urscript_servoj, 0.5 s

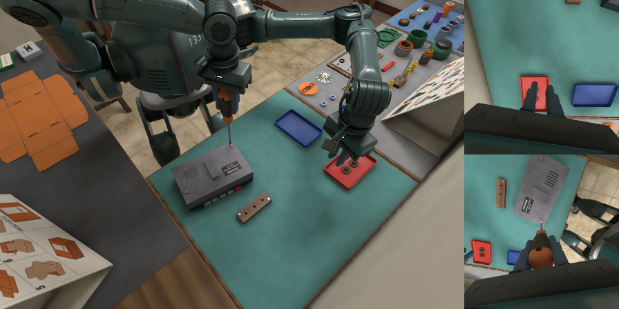R joints 148 -1 -114 94 -30 73 119, 323 66 220, 1 -1 -100, -74 -67 0, 31. L joints 105 49 -98 86 -80 94 -48, 512 285 111, 0 0 -100, -100 -9 0, 18. Torso joints 264. Base. Camera 756 -77 676, -53 18 -83, 39 92 -5
servoj([2.5914, -0.0151, -1.9949, 1.6447, -0.5237, 1.2827, 2.0827]) # right
rq_move(182) # right
servoj([1.8343, 0.8521, -1.7068, 1.5052, -1.4013, 1.6475, -0.8329]) # left
rq_move(214) # left
set_torso([0.264])
set_base([0.000, 0.000, 0.0000])

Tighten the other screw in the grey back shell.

servoj([2.3819, 0.0680, -1.7773, 1.6602, -0.7766, 1.4098, 1.1381]) # right
rq_move(254) # right
